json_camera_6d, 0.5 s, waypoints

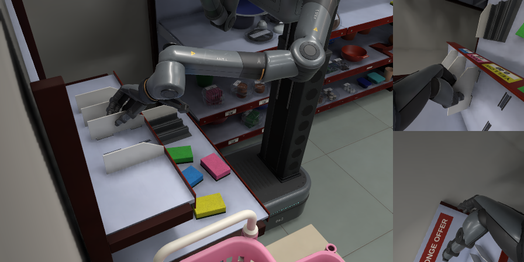R -185 -494 1106, -33 49 -81, -93 -4 35, 96, tips 17 -13 122, 29 106 124, 6 107 125, -18 107 121. L -215 -31 1009, -64 73 23, 36 56 -74, 0, tips 17 -41 123, 24 -54 124, 6 -53 124, -13 -51 120. Camera 898, 0 -76 -65
{"right": {"position": [-0.185, -0.494, 1.106], "rotation": [-0.143, -0.869, -0.474, -0.935, -0.039, 0.353], "gripper": 0.096, "thumb": [0.017, -0.013, 0.122], "index": [0.029, 0.106, 0.124], "middle": [0.006, 0.107, 0.125], "ring": [-0.018, 0.107, 0.121]}, "left": {"position": [-0.215, -0.031, 1.009], "rotation": [0.673, 0.394, 0.627, 0.363, 0.562, -0.743], "gripper": 0.000, "thumb": [0.017, -0.041, 0.123], "index": [0.024, -0.054, 0.124], "middle": [0.006, -0.053, 0.124], "ring": [-0.013, -0.051, 0.120]}}

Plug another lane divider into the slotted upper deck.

{"right": {"position": [-0.185, -0.495, 1.106], "rotation": [-0.143, -0.869, -0.474, -0.935, -0.039, 0.353], "gripper": 0.096, "thumb": [0.017, -0.013, 0.122], "index": [0.029, 0.106, 0.124], "middle": [0.006, 0.107, 0.125], "ring": [-0.018, 0.107, 0.121]}, "left": {"position": [-0.215, -0.027, 1.012], "rotation": [0.672, 0.393, 0.627, 0.364, 0.562, -0.742], "gripper": 0.002, "thumb": [0.017, -0.038, 0.123], "index": [0.024, -0.058, 0.125], "middle": [0.006, -0.056, 0.124], "ring": [-0.013, -0.054, 0.120]}}
